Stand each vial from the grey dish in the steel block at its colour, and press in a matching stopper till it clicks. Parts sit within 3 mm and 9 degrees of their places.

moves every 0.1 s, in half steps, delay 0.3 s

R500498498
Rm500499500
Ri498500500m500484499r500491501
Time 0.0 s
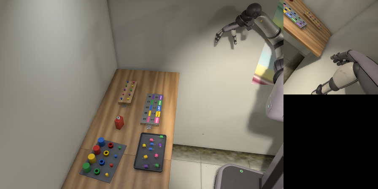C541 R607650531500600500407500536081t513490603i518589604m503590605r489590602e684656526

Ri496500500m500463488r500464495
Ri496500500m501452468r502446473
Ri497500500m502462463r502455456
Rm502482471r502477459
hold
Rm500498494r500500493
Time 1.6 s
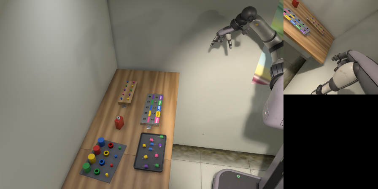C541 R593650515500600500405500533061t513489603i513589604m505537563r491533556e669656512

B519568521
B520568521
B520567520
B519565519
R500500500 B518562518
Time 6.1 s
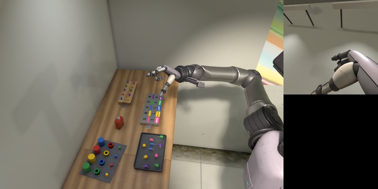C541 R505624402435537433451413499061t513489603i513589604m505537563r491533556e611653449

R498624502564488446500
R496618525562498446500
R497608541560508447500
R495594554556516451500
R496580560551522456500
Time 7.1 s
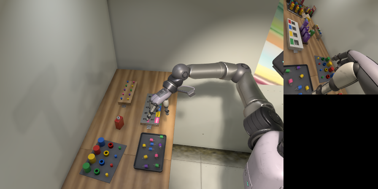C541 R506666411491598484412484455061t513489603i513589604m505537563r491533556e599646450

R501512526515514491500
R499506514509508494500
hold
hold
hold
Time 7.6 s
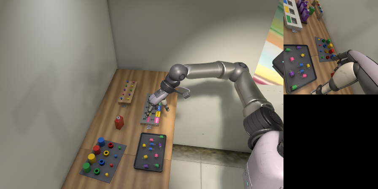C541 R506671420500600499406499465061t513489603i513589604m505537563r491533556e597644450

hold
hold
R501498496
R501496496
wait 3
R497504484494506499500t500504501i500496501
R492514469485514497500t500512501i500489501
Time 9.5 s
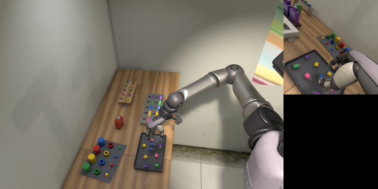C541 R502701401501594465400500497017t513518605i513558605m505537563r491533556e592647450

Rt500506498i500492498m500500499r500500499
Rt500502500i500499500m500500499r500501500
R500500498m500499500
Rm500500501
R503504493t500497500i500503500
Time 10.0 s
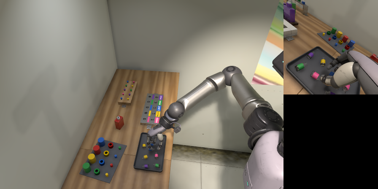C541 R502708400499591458400500503007t513525604i513552604m505537562r491534555e591649450

R507510482r500499500
R510520476
R510530476500498500500
R507536482
R504534489
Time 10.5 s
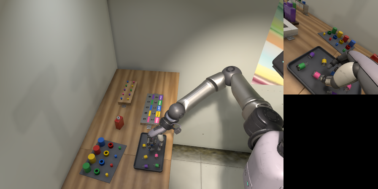C541 R503709398499591458400500503012t513522604i513556605m505537563r491534556e590649450

R501524496
hold
R500504498
hold
hold
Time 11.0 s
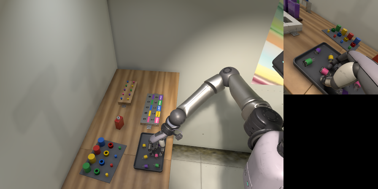C541 R504715396499591458400500502013t513521604i513557605m505537563r491533556e588650450

hold
Rt500504500i500497500
Rt500505500i500496500
hold
Rt500504500i500496500
Rt500504500i500496500
Ri500496500
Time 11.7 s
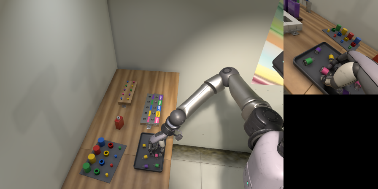C541 R504715396499591458400500502008t513525604i513554605m505537563r491533556e588650450

Rt500501500i500498500m500500499
Rt500505498i501495498m500500498r500501499
Rt501509497i502491497m500500497r500500497
Rt501511496i502490496
Rt501511497i502490497m500500497r500500498
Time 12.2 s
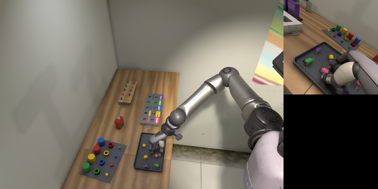C541 R504715396499591458400500502005t513527605i513551606m505537562r491533555e588650450

Rm500500497r500500498
Ri501490497r500500498
Rm500500497r500500498
hold
Rm500500497r500500498
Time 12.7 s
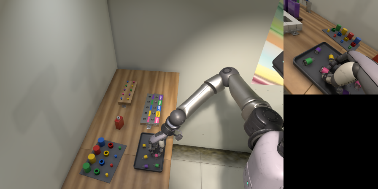C541 R504715396499591458400500502003t513528604i514551605m505537558r491534552e588650450

hold
R500490498t501509497i501491497m500500498r500501498
R500472498t501508497i501492497m500500498r500501498
R500454500508506499500t501507498m500501498
R499444504520514498500i501493498r500501499
R497446515532522498500r500501499
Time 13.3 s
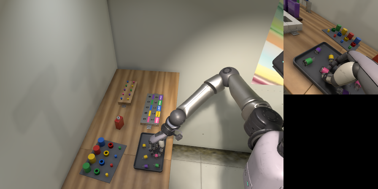C541 R504715396499591458400500502003t513528604i513551605m506537554r491534549e588650450

R491458530538526497500i501494498
R487468543542528495500t500507498m500500501
R484478549541528493500t500506498
R485482551541528491500e466490494
R483484554541528491500r500500501e464486492
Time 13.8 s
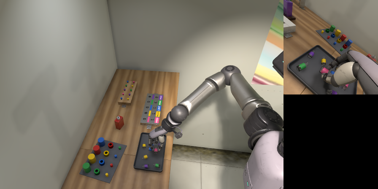C541 R503706399497596474401500514004t513528604i513551605m506538553r491536547e588647450

R483488554541528489500e457486489
R483488554540528487500e451484486
R483490554540528485500e446484483
R483492554538528483500e446480481
R483496554538526483500
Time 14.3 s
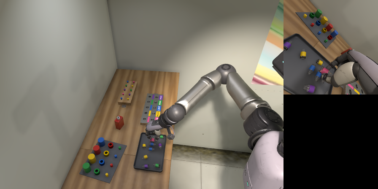C541 R500703412501600502406500533004t513528604i513551605m506538553r491536548e580644448

R481496554537526481500
R482498556537526479500
R482498556537528477500
R482502556535528478500
R482504556534528476500
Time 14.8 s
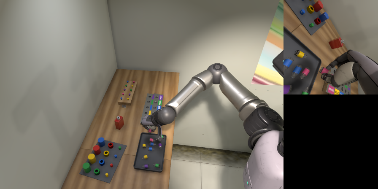C541 R497702424516595526414500550004t513528604i513551605m506538553r491536548e568640443

R480506556532528474500
R480508558532528474500
R480510558532526472500e439518454
R482514558529526470500e438526450
R481520554529526470500e437536444
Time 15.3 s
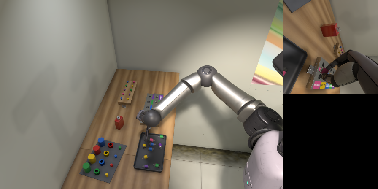C541 R494702436539582542425501567004t513528604i513551605m506538553r491536548e556639436

R482528548527526469500e434546435
R488530535522522476500e447544442
R493520519514514485500e467536463
Re485516482
hold
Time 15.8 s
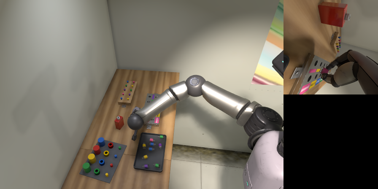C541 R490706448563562547439501580004t513528604i513551605m506538553r491536548e543646424

hold
hold
R500502498500500500500
R500508498
R500514498
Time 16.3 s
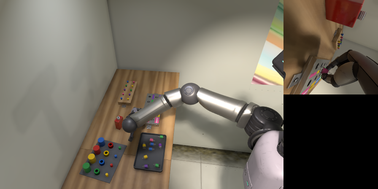C541 R490708450567557547443500582004t513528604i513551605m506538553r491536548e541648422

R500514498
R500514498
R500512498
hold
hold
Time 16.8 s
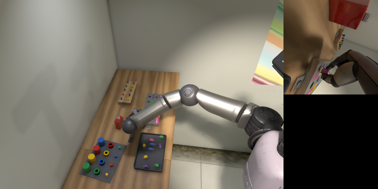C541 R489710450567557547443500582004t513528604i513551605m506538553r491536548e540650421

hold
hold
hold
hold
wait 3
R502502498t501503499i501497499
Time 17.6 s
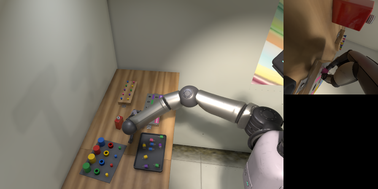C541 R489711450567557547443500582004t513528604i513551605m506538553r491536548e540650421

R501504496t500501500i500499500
Rt500498500i500502500
Rt500497500i500503500
R502494498t500496500i500504500
R502488500
R502474500498496502500t500497500i500503500m500499504r500499503
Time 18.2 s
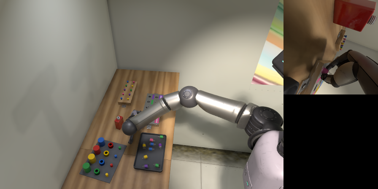C541 R489712450567557547443500582006t513526604i513553605m506538554r491536548e540651420

R504462499497492505500t500497500m500499506r500498505
R506454491492480510500i500502500m500499506r500498505e536458544
R509454480488470514500i499501500m500500505r500499504e551456556
R512464465483462519500m500499503r500500503
R514474455481460520500m500500502
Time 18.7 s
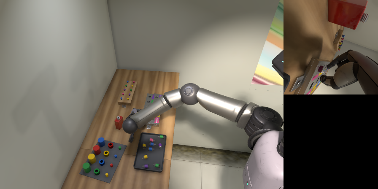C541 R489708450564559548440500580012t513522604i513557605m506537559r491534552e542646424

R515484449479460518500
R515488447478460516500
R513490447478458516500
R513492449478458514500
R513492449476458512500
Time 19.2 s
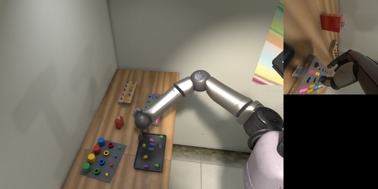C541 R491703442541573554420501560013t513521604i512557605m506536562r491534555e554639435

R514494451475460510500
R514492451473460511500
R514494451473460509500
R512494451473458507500
R512496451474458505500
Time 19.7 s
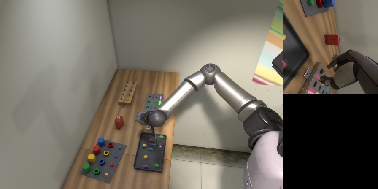C541 R493702432519584550406500534013t513521604i512557605m506536562r491534555e566638442

R510494452474458505500
R512496451474458503500
R510496452472458501500
R510496452471460499500
R508496454471460497500
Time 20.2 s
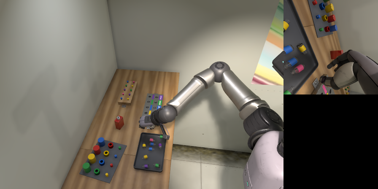C541 R494702422502593537400500505013t513521604i512557605m506536562r491534555e576640446

R508498454473460497500
R508498454473458495500e519514507
R508498454475458494500
R506500452474458492500
R506500452476458490500
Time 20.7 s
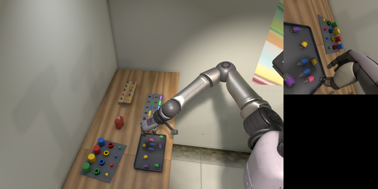C541 R496702412496598518403500477013t513521604i512557605m506536562r491534555e582642448

R504502453476458488500
R503502451475458486500
R503502451475458486500
R505502450477458484500
R505504450479458483500
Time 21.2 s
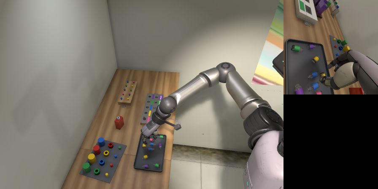C541 R497702402501600499414500449013t513521604i512557605m506536562r491534555e581642448

R505504450480458481500
R503506451480458481500
R503506449482458479500
R503508449482458479500
R503512451484460478500
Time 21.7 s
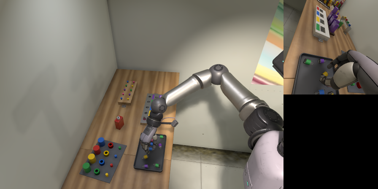C541 R498703392515598487432501427013t513521604i512557605m506536562r491534555e572643445

R502520455486460478500
R501524461488462478500
R501520473491472483500
R501512484
hold
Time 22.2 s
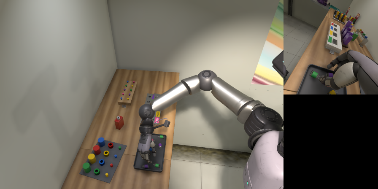C541 R499706383534592483456500410013t513521604i512557605m506536562r491534555e558647438

R502500498500498500500
hold
hold
R502498498
R506502501t500501500i500499500e505508505
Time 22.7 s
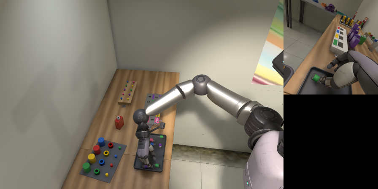C541 R499708381539591484462499407013t513521604i512557605m506536562r491534555e555648436

R515510505t500506499i501495499m500500499r500500499
R522522510502500500500t500501500i500499500m500500501r501500500
R522532510t500505499i501495499m500500499r500500499
R516536507t500499500i500501500m500500501r500500501
R511534502t500504499i500496499m500500499r500500499
R504524499t500499501i500502501m500500501r500500501
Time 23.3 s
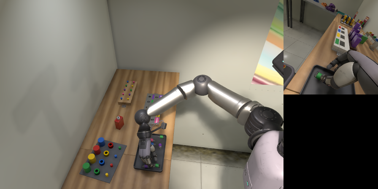C541 R502711383539591484462500407009t513524604i513555605m506536562r492534555e557650438

Rt500501500i500499500
R502504498t500504499i500496499m500500498r500500498
Rt500498501i500501501m499500500r500500501
hold
Ri500503501
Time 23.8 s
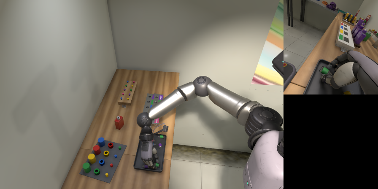C541 R503715384539591484462500407006t513526604i513553604m506536562r492534555e557652438

Rt500503500i500496500m500500501
Rt500505500i500494500
Rt500506500
Rt500503500i500495500
Rt500504498i501495498r500500499
Rt500508497i501491496m500500498r500500498
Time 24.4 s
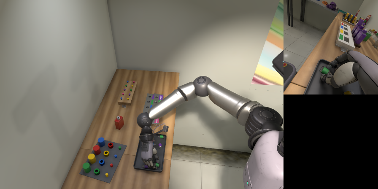C541 R503715383539591484462500407005t513526605i513552606m505536562r492534556e557652438

Rt501510497i502490496m500500497r500500497
Rt501507498i501495498
Rt501506498i501496499m500500497r500500498
Rm500500497r500500498
Rt500505499r500500498
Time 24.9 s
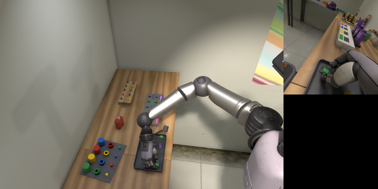C541 R503715384539591484462500407004t513527604i513549605m505536560r492534554e557652438

Rm500500498
hold
R500490498i500496499r500501499
R500472498t501504499
R501454508503502506500
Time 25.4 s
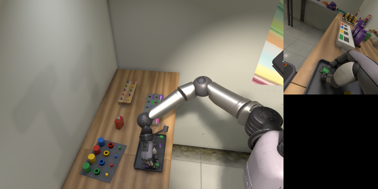C541 R503715383539591484462500407004t513527604i514550605m505537557r492534551e557652438

R504440524507502517500m500500501
R507442552513504530500
R510452581515506538500
R512466603518506542500
R510476614518506544500e599504541
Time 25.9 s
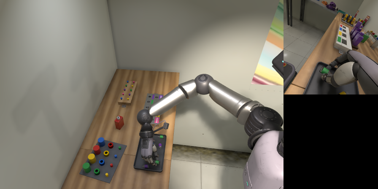C541 R503709386535593486462500408004t513527605i513551605m505537557r492535550e562647441

R511482618520506543500
R509486618522506543500t501506498i501494498m500500499
R511488620522506543500t501507498i501493498
R509490618522506543500t500505499i500495499
R509492618522506543500
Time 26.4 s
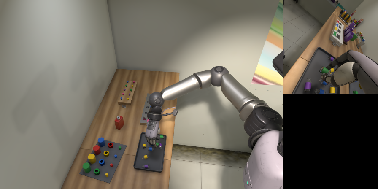C541 R504703407506600497458500409004t513527605i513551605m505537557r492535550e581647449

R509494618522506543500
R511498620522506543500m500500501
R511500620524506542500
R509502620524506542500
R509504618523506541500
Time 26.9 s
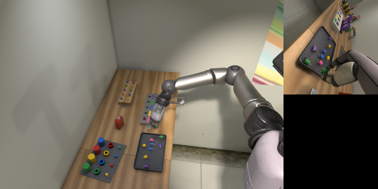C541 R505701432476596512454500411004t513527605i513551606m505536556r492535550e598649450

R507506619523506541500
R507508619525506540500
R507512617525506540500
R506514615525506540500
R506520601523506537500
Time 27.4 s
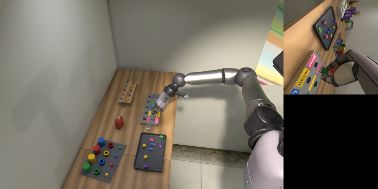C541 R506702457450582528450500413004t513527605i513551606m505536557r492535550e609652450

R505530582520506533500
R504528556516504523500
R501520530
hold
hold
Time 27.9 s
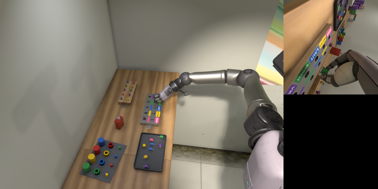C541 R507705479433562541447499415004t513527605i513551606m505536557r492535550e609654449

hold
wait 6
R499504496
R499510496
R499516496
R499516496
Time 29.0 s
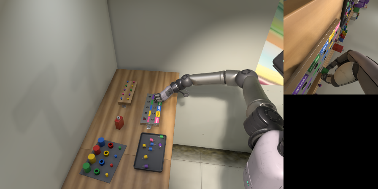C541 R507707482431558544446500416004t513527605i513551606m505536557r492535550e609654449

R499516496
R500516498
R500510498
hold
hold
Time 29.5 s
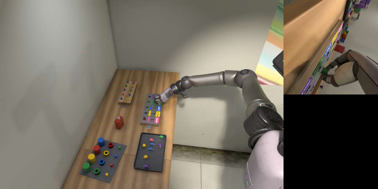C541 R507710481431558544446500416004t513527605i513551606m505536557r492535550e607654450

hold
R502502498t501504499i501497499
R503504495t500501500i500499500
Rt500499500i500501500
Rt500498500i500502500
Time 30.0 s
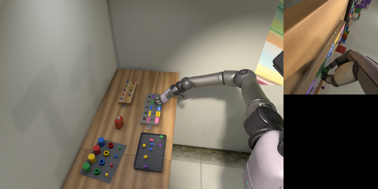C541 R507712481431558544446500416004t513527605i513551606m505536557r492535550e607654450

R500496498t500496500i499503500
R498488498t500496500i499505500
R498474500t500496500i499506500m500500502r500499502
R497460494500498500500r500499504
R497452472500494498500m500501503
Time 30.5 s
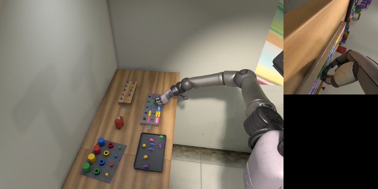C541 R507712481431558544446500416008t512524605i513553606m505537557r492535550e607654450

R494454442497488496500m500500502r500500503
R492464410497484494500m500500502
R490476384497482492500i500499500r500500501
R489484368497480492500m500500502
R488490362497478492500
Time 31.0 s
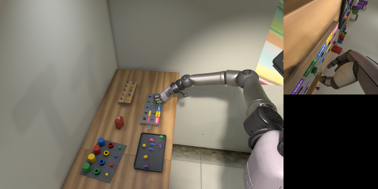C541 R506705476430559541450500414014t512521605i512559606m505537560r492534554e611654449

R487492360497478492500
R487494360497478492500
R487498360497478492500
R487500360497478492500
R487504358497478492500
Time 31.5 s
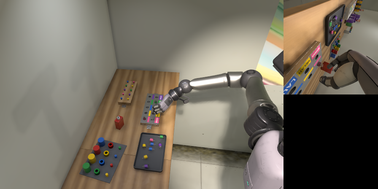C541 R503702450428563529462501407014t512521605i512558606m505537562r492534555e612654449

R487508360497478492500
R486510366499480492500
R488514378499482492500
R490522400499484494500
R495528426499486494500
